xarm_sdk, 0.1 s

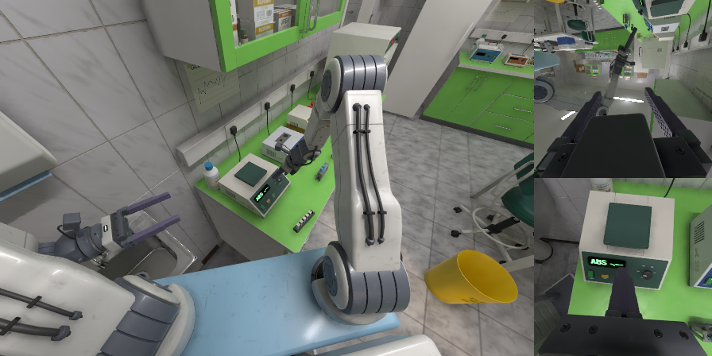R 751 -143 1029, 31 41 -86, 73 -68 -5, 0. L 521 192 1234, 42 -90 -7, 90 43 -8, 80. Camera 236 -14 1634, 64 -12 -76, -18 -98 0
right.set_servo_cartesian([751.1, -143.3, 1029.3, -176.5, -30.7, 45.4])
right.set_gripper_position(0)
left.set_servo_cartesian([520.7, 191.7, 1233.6, -133.1, 84.1, 162.2])
left.set_gripper_position(850)

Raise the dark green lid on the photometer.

right.set_servo_cartesian([772.3, -115.7, 1005.6, -179.7, -26.5, 45.4])
left.set_servo_cartesian([520.5, 191.7, 1233.8, -132.9, 84.1, 162.4])
